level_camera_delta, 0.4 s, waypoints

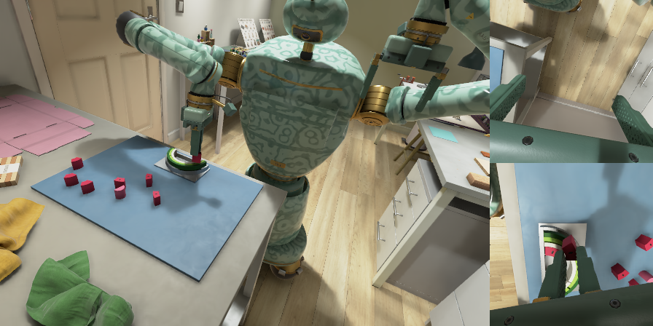R -83 368 592, -3 98 -18, -16 -18 -97, 14. L 355 141 545, 0 100 0, 94 0 -34, 110. Base. Camera 1218, 8 55 83, 99 -15 0

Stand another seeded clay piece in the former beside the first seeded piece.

R469503523494483501497 L500500500500500500500 B500500500
